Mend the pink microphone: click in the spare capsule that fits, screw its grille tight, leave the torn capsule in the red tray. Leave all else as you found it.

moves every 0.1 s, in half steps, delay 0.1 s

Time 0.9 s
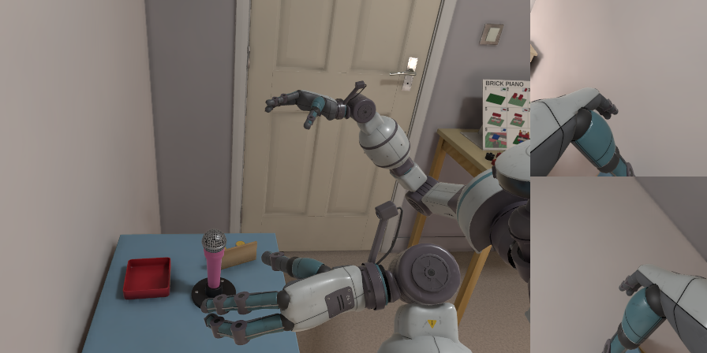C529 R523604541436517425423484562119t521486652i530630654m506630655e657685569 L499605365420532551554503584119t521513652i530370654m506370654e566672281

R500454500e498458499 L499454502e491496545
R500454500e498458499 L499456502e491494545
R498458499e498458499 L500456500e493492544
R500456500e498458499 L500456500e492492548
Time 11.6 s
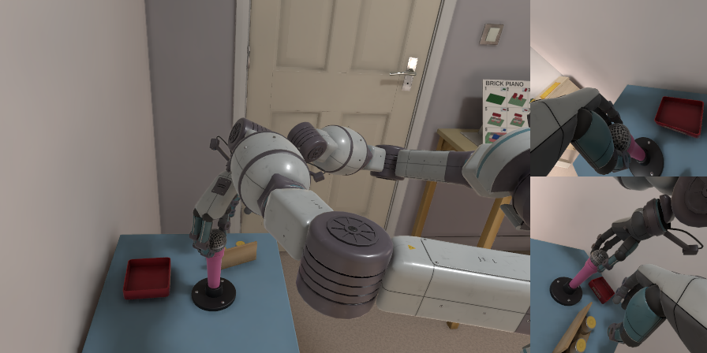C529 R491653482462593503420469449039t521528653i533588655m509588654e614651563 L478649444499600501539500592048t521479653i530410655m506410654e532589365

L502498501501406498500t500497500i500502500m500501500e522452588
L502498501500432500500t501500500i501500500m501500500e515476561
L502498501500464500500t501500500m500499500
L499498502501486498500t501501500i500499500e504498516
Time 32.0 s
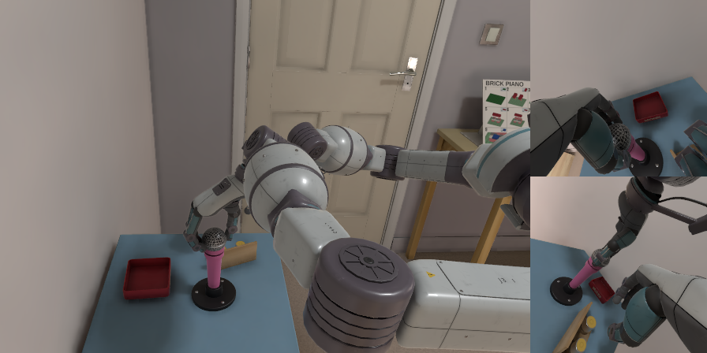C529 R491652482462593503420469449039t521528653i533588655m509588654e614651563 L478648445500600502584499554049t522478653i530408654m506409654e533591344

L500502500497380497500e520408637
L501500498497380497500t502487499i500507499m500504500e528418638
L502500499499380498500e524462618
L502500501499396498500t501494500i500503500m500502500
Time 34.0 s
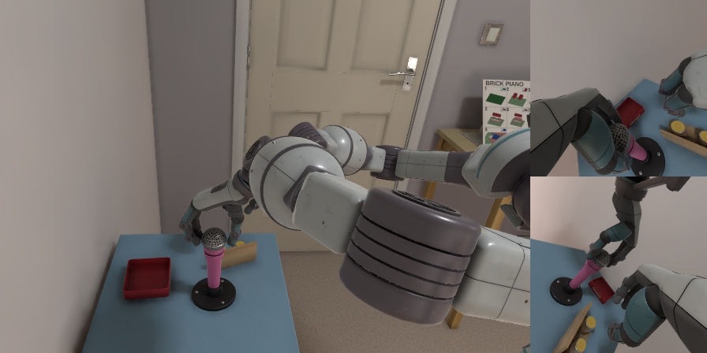C529 R491652482462592503420469449039t521528653i533588655m509588654e614651563 L479648445500600498598500479056t522481653i530404655m506404654e540565335

L501498498504570499500t500496500i500504500m500504500
L498498499502542499500t500498500i500502500m500501500e503518470
L496498499502500499500t500486498i500510498m500504499
L498500501502460499500t501475495i500517497m500507498e495500517
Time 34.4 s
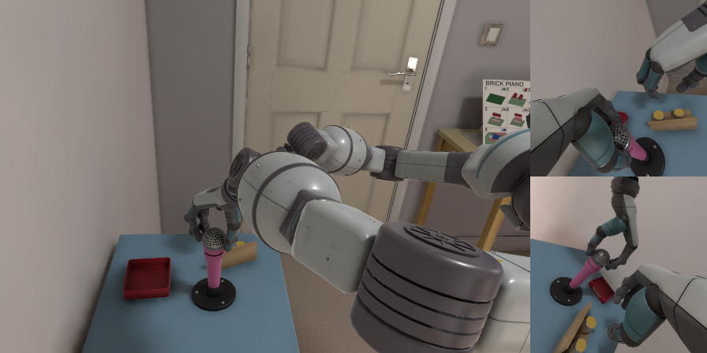C529 R491652482462592503420469449039t521528653i533588655m509588654e614651563 L479648445499600499581500442051t523479653i530407655m506407654e541568325

L499500502501424498500t501474494m500507498e483522535
L498500501501404498500t501476495m500508498
L496500501500394500500t502481497i499514498m500507499e484490589
L498500499498392499500t502484497i499511498
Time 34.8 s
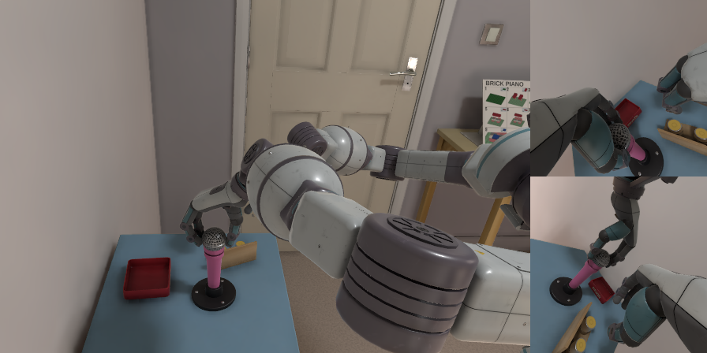C529 R491652482462592503420469449039t521528653i533588655m509588654e614651563 L479648445500600501600500491048t521476653i531409655m505408654e539570331

L498500499496392499500t502486498i499509499m501504500e489488616
L498500499496392499500t501489499i499507499m501503500
L499500498496392499500t501491499i499506499e495500622
L501502498498392499500t501489498i499507498e500504613
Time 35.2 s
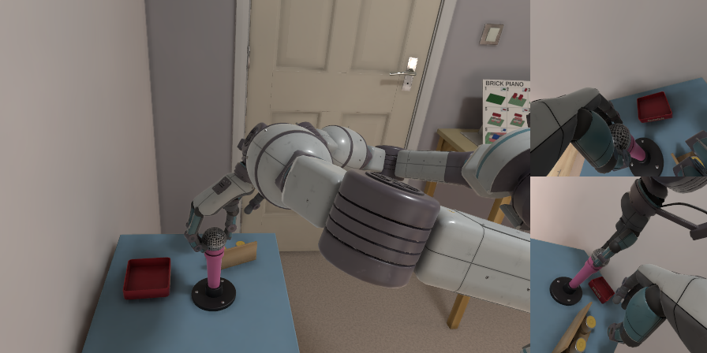C529 R491652482462593503420469449039t521528653i533588655m509588654e614651563 L478648445500600501580499560049t522477653i530409655m506408654e536568351

L501500498498392499500t501488498
L502500499499392498500t501486498i500508499m500504499e506514600
L502498499499394498500t501484498i500510499m500505499e510512595
L502496501499402498500t501482497i500511498m500505499e503534574
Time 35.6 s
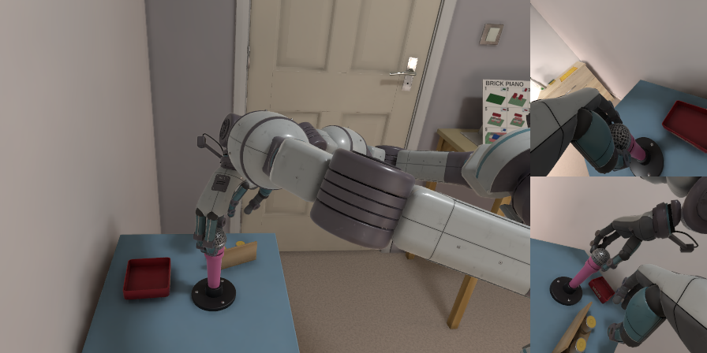C529 R491653482462593503420469449039t521528653i533588655m509588654e614651563 L478648444500600501517499598049t522477653i530409655m506408654e536571371

L502496501499422498500t501483497i499510498e502536551
L502496499501448498500t500485497i499510498
L502496501500476500500t500486498m500505499e504498520
L502496501t500487498i499508499m500504499
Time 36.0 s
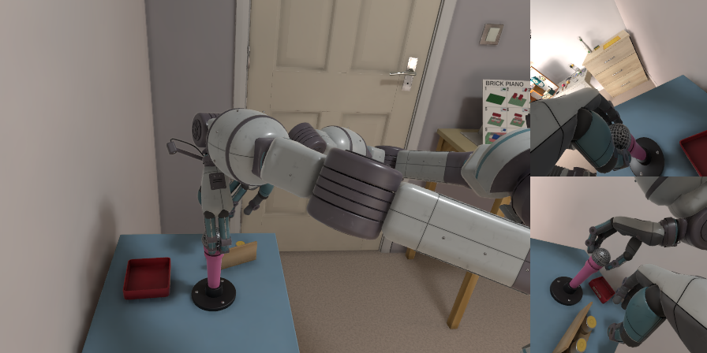C529 R491653482462593503420469449039t521528653i533588655m509588654e614651563 L478648444500600501469499595048t522477653i530409655m506408654e537576383

Lt501487498
L502496501
Lt500489498i500507499m500503499
Lt500496500i500503500m500501500
Lt500501500i500500499m501500500
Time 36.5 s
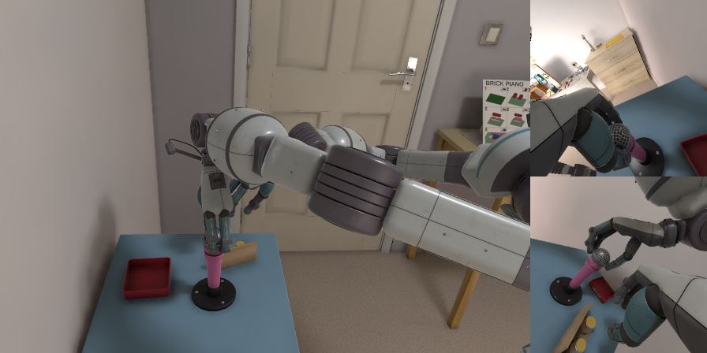C529 R491653482462593503420469449039t521528653i533588655m509588654e614651563 L478647444500600500469500595049t522477653i530408655m506408655e537575384

Li500499500m500499500
Lt500501500
Li500499500m500499500
Lt499502500i500498500m500498500
Lt499505500i500494500m500495500
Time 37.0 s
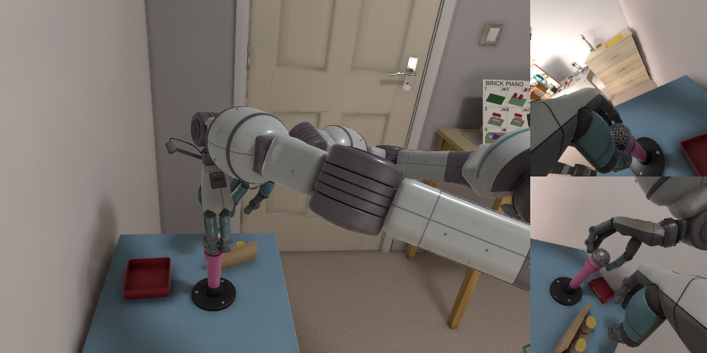C529 R491652482462592503420469449039t521528653i533588655m509588654e614651563 L478647444500600501469499595053t523479654i530406655m506406655e537575384

Li499495500
Lt499502500i499497500
hold
L500502500500516500500i500501500e495506488
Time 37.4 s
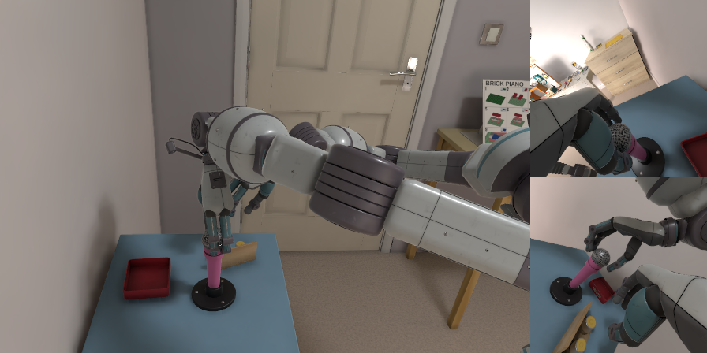C529 R491653482462592503420469449039t521528653i533588655m509588654e614651563 L478647444500600501469499595062t522484654i530401655m506402655e537575384

L500504500500536500500e491510472
L500504500500566500500e499474460
L500502500500592500500e506442450
L501496502499606502500
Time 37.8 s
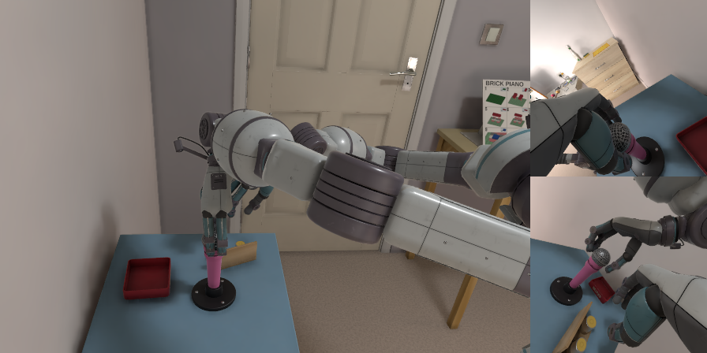C529 R491653482462593503420469449039t521528653i533588655m509588654e614652563 L478648444501600501492499600061t521483654i530402655m506401655e537575379

L504502501499610502500
L499500502502612501500
L498500499502612501500
L500500500502612501500e505486385
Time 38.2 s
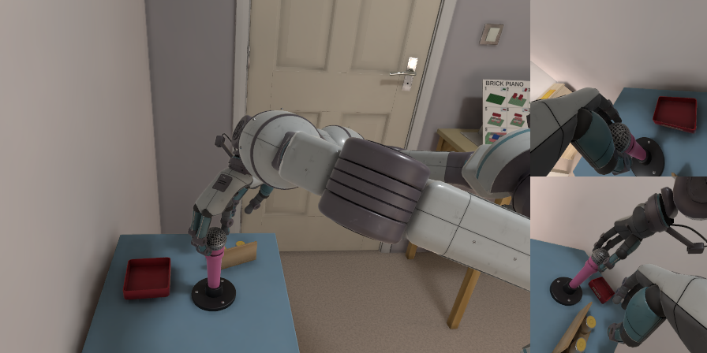C529 R492652482462592502420468449039t521528653i533588655m509588654e614651563 L478648445500600499563500578061t521483654i530402655m506401655e538565364

L502500501502610501500t500499500i500502500m500502500
L504500499502610499500t500495500i500505500m500505500e508510379
L502502499502610499500i500506500m500506500e510522382
L501500498504592501500t500495500i500505500m500506500
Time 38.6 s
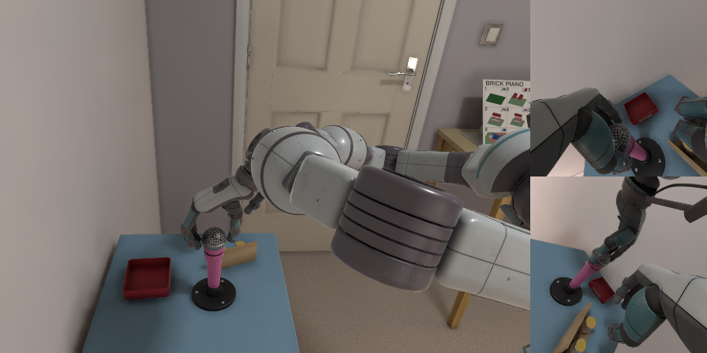C529 R492652482462592503420469449039t521528653i533588655m509588654e614651563 L479648445500600499599500512058t521482654i530404655m506403655e539564342

L499502498504566499500t500495500
L500500500504524499500t500493499i500505499m500502499e504508472
L499500502502480499500t500485497i500511498m500504498
L499500502502438499500t500481496i500513497m500505498
